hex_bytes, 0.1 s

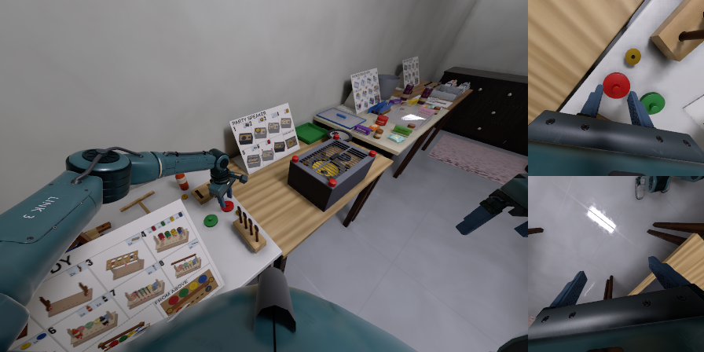R 474 323 193, 0 100 0, -100 0 4, 110. L -155 561 469, 0 100 0, -37 0 -93, 44. Base. Camera 606, 0 67 74, 100 0 0

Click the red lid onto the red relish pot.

8008008008008008000008007FF83E8008008009A0800800800
